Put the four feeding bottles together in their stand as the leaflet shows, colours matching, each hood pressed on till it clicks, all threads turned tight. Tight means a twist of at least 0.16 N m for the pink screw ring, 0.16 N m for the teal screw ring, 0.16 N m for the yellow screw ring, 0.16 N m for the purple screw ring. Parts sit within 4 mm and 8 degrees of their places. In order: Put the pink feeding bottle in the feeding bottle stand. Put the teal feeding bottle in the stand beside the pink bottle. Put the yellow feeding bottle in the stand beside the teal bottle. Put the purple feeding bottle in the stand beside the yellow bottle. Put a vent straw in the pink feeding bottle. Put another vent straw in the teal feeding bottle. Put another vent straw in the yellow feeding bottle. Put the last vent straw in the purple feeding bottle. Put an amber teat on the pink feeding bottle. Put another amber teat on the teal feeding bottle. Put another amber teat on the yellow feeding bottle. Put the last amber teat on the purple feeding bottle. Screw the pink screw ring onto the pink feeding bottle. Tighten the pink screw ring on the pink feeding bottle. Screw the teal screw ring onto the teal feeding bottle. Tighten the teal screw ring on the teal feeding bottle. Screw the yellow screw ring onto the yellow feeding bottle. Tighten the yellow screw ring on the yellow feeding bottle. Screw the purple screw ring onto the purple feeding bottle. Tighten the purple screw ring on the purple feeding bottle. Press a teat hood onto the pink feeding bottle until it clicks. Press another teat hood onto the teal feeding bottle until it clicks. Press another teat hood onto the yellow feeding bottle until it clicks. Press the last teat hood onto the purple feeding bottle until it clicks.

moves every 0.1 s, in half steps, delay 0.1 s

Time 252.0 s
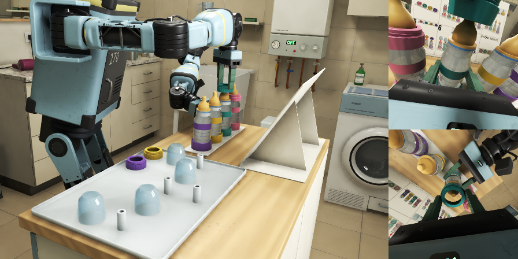C518 R530553559502600501452500588057e484512497 L533583556584517448447500415057e497539653

R500488500
hold
R500500500
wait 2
R500518500499500502500
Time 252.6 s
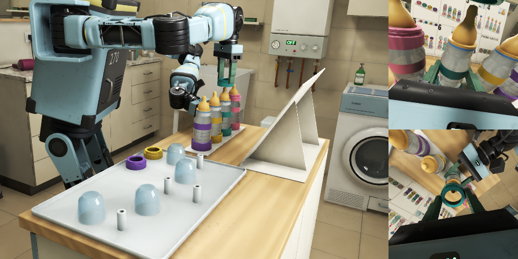C518 R530550559501600501452500588057e484511497 L533583556584517448447500415057e497539653

R498538499498500506500
R498554499
R500558500
R500550500
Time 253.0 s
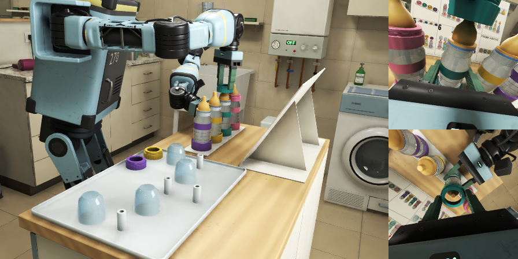C518 R530559559499600500452499588057e484516498 L533583556584517448447500415057e497539653

R500536500
R500526500e499506498
R498522499
R498512499
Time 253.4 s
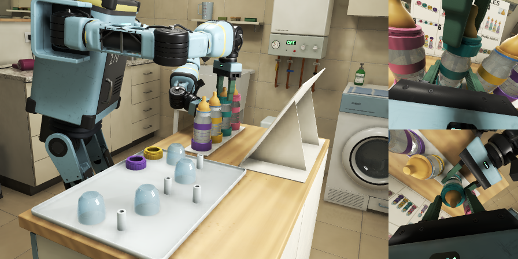C518 R530566559499600501452499588057e484518497 L533583556584518448447500415057e497539653

hold
R501512498
hold
R498512499499508502500
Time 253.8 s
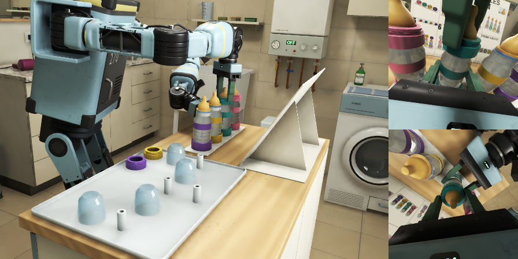C518 R530566559499600501452499588057e484518497 L533584556584518448447500415057e497539653

R498512499499546502500
R498512499498588501500
R498512499498608501500
R498512499498612501500e500506500
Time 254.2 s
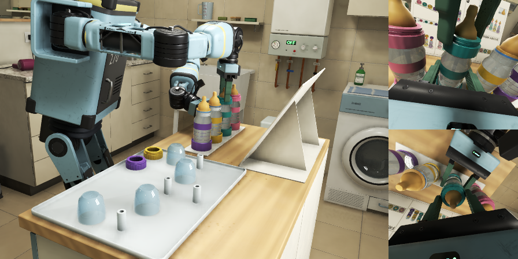C518 R530566559499600501503499600057e484520497 L533584556584518448447499415057e497540654

R498512499496614501500e499502502
R498512499495614503500e501506504
R498510499495612503500e501508504
R498510499497614503500e501508504
